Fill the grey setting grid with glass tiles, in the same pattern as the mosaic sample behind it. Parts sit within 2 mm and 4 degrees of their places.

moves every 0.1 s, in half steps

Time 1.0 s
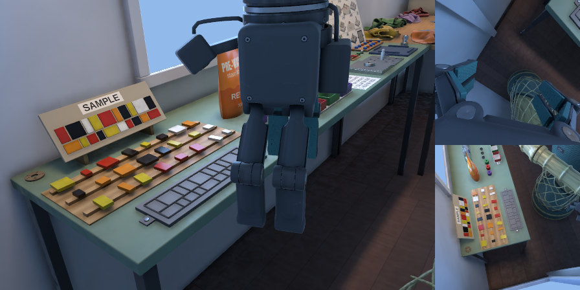C525 R512546321500600500531500595112e537482438

hold
B500500506
B500500520
R501500498 B500500537
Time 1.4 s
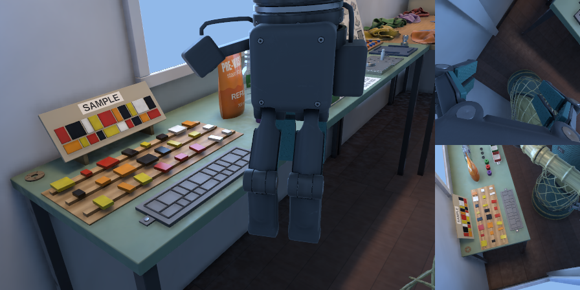C525 R515545316500600500527500596112e535482435

B500500552
R501500496 B500500560
R502500498 B500500560
B500500553
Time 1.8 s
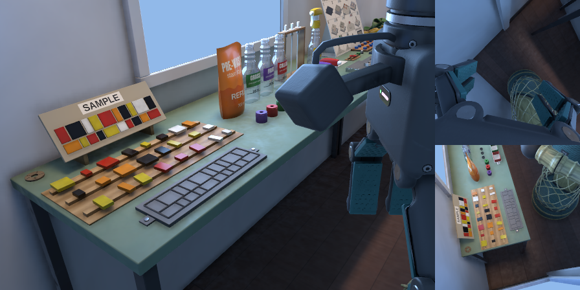C525 R530546291500600500510500599112e529482413

B500500540
B500500521
hold
R498498504
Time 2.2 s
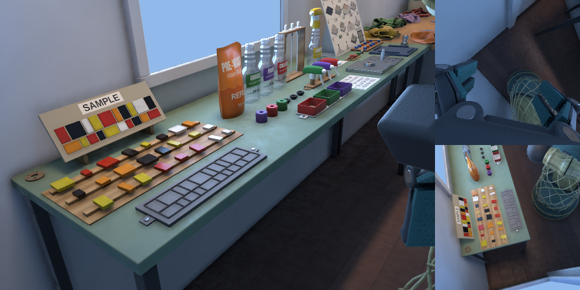C525 R536546284500600500505500600112e528481403

hold
hold
R500500502500502500500
R496498518500508504500
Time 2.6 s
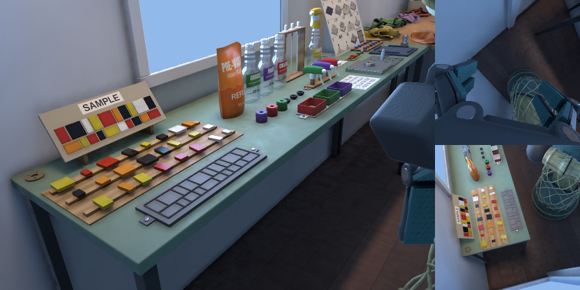C525 R535546285499600500506500600112e528481404

R491498536502514508500
R487496564502518508500
R483496586502518508500
R481496600502518508500
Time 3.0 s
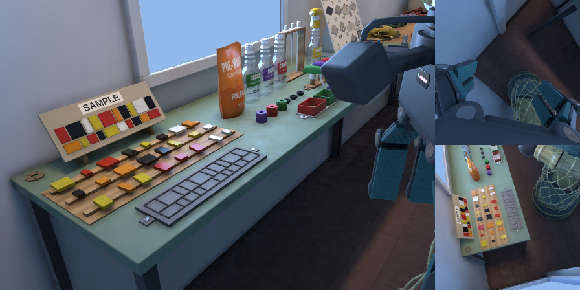C525 R532545300493600501519500598112e526476415

R481496604504518508500
R481496602504518508500
R481496600504518508500
R479496600504518508500
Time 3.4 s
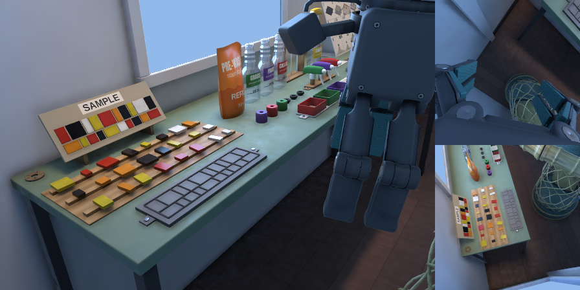C525 R528544322487599505532500595112e526470435

R479496600504518508500
R481496600504518508500
R481496602504518510500
R479494602502518510500
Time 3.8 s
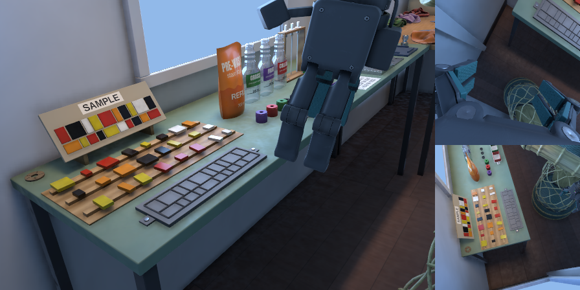C525 R524544344480598508545501589112e528465455

R481494602502518508500
R481496600504518508500
R479496600504518508500e523492582
R481498600504518508500e525496582
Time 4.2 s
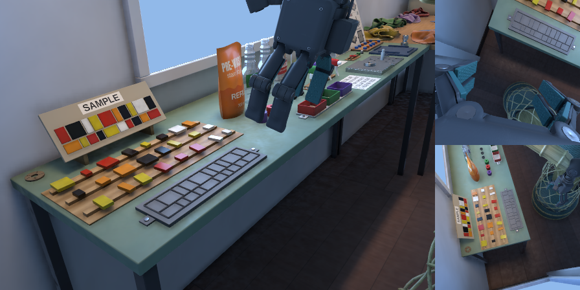C525 R519543366476596512556504583112e533462474

R481498602504518508500e529496582
R481496602504518508500
R481494600504518508500
R481494598504518508500
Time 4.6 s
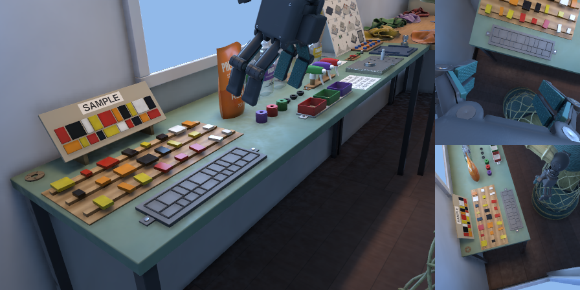C525 R515542389472594518567506574112e541461493

R479496600504518510500
R479496600504518510500e541508579
R483496598504518508500
R483496588504518508500
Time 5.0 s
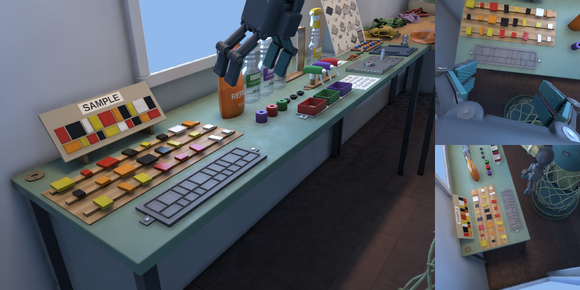C525 R511542410468592523576510565112e550462510

R485496574504518508500
R489496552502516508500
R494498530502512506500
R498500512
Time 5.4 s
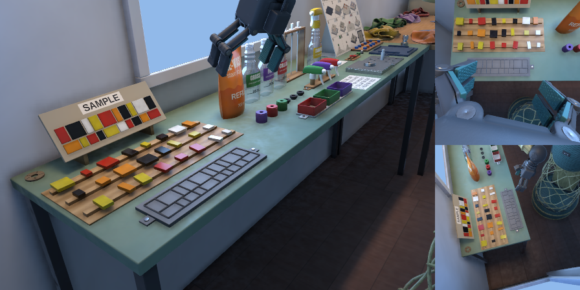C525 R509541421466590527581513557112e556463518

hold
hold
hold
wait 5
R500498498
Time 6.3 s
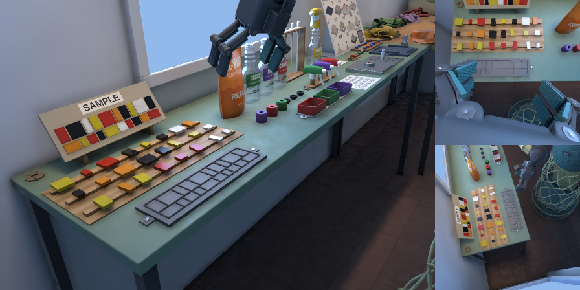C525 R509541421466590528581513557112e556462518

hold
R500500498
hold
hold
R486510502496496496460
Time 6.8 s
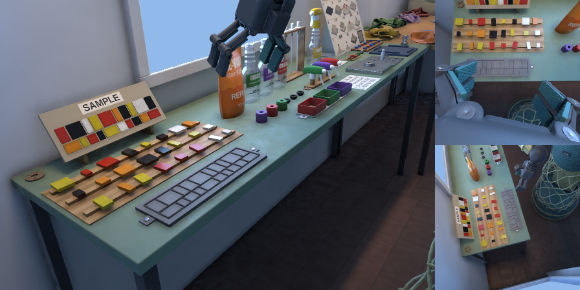C525 R509541420466590528581513557112e556462518

R472522508494490490460
R450542515492488486460e488550524
R434556519492488486460e482560522
R422566521492488486463
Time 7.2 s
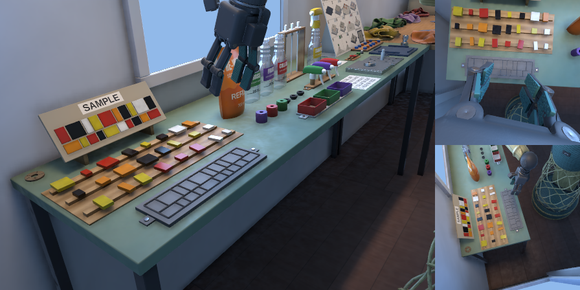C525 R499549423473594521578508563057e554472522

R420568523492488488500
R422568523492488488500
R424570523492488488500
R422574523492488488500
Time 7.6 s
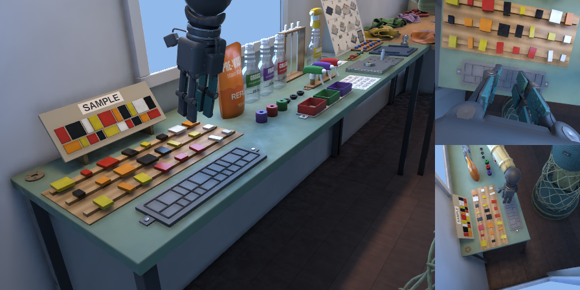C525 R482564428482597513572504569031e549483523

R424576521492488488500e474562496
R428578521492488488500
R434580519492488490500
R446574513492488490500
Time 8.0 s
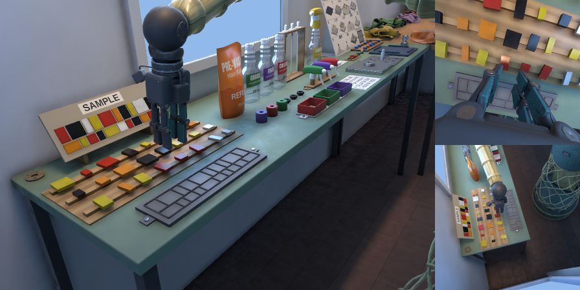C525 R466582433491599506566501575031e543496521

R462564507492488488500
R478546504492490490500
R490528502494492492500
R498512500
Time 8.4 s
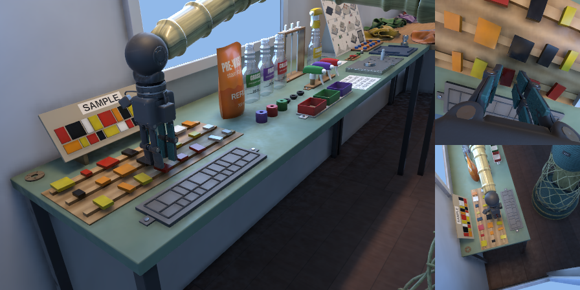C525 R460593435500600500560500580031e540504519

hold
R502498498
hold
hold
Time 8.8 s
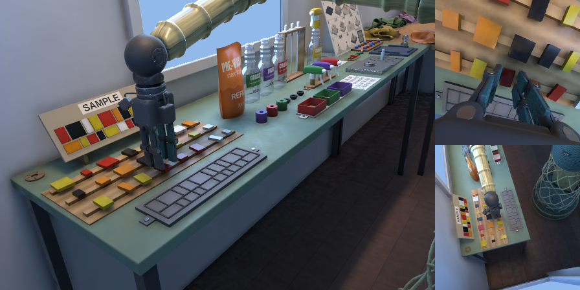C525 R461593435500600500560500580031e540504519

hold
hold
R502504498500498500500
R502510500500496500500
R500516500
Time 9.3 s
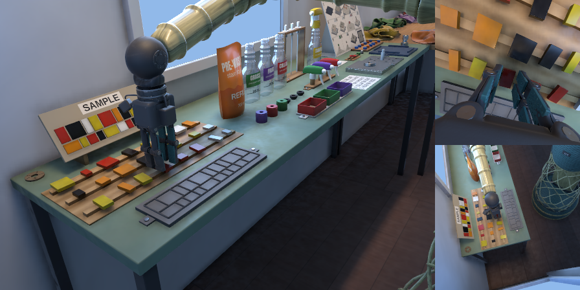C525 R461595435500600500559500581031e540505519

R500514500
R500508498
hold
hold
R502500500500500500489
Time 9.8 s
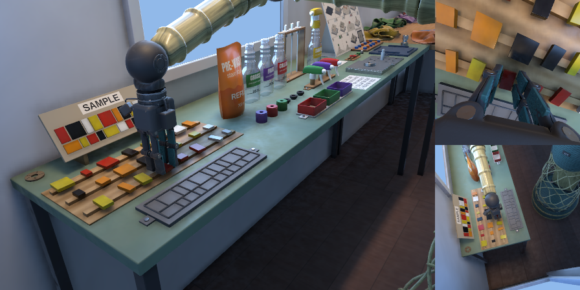C525 R461596435500600500559500581031e539506519

hold
hold
hold
R500498498
